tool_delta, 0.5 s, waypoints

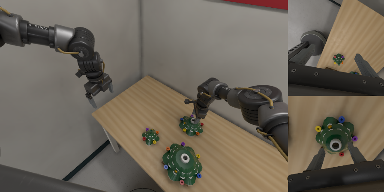R 336 707 452, 0 100 0, 12 0 99, 63. L -206 475 422, 0 100 0, 52 0 85, 110. Base. Camera 813, 0 74 67, 100 0 0

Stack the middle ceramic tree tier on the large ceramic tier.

R499499531500500500500 L500500500 B500500500
